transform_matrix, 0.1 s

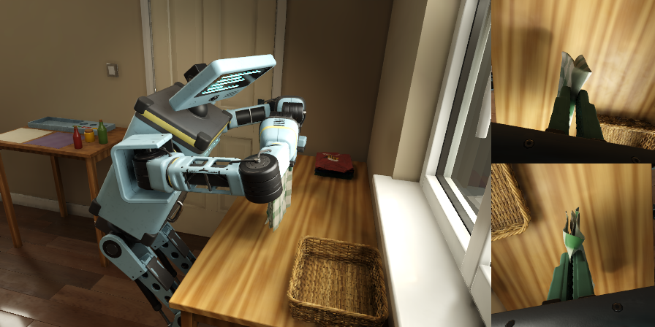R 405 -40 1016, 0 0 -100, -99 13 0, 3. L 432 110 1018, 0 1 -100, 99 -14 0, 9. Base. Camera 479 -1121 1508, -15 92 -37, 98 18 3
right matrix: -0.126 -0.992 0.002 0.405 -0.992 0.126 -0.004 -0.040 0.004 -0.002 -1.000 1.016; gripper: 0.003
left matrix: 0.144 0.990 -0.001 0.432 0.990 -0.144 0.007 0.110 0.007 -0.002 -1.000 1.018; gripper: 0.009
base: 0.000 0.000 0.000

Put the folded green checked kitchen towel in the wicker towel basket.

right matrix: -0.126 -0.992 0.003 0.404 -0.992 0.126 -0.004 -0.040 0.004 -0.003 -1.000 1.016; gripper: 0.000
left gripper: 0.005
base: 0.001 -0.007 -0.003
